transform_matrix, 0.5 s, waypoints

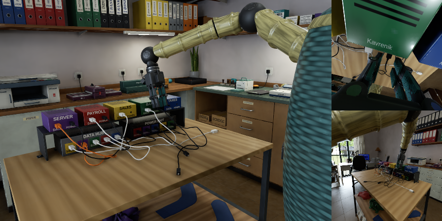R 804 -398 163, -28 10 -95, -35 -94 0, 32. Base. Camera 132 565 398, 54 -81 -23, -84 -55 -2
matrix: 0.894 -0.346 -0.285 0.804 -0.330 -0.938 0.103 -0.398 -0.303 0.002 -0.953 0.163; gripper: 0.032
base: 0.000 0.000 0.000

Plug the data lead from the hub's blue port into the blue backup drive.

matrix: 0.694 -0.701 -0.167 0.740 -0.683 -0.713 0.157 -0.432 -0.230 0.005 -0.973 0.194
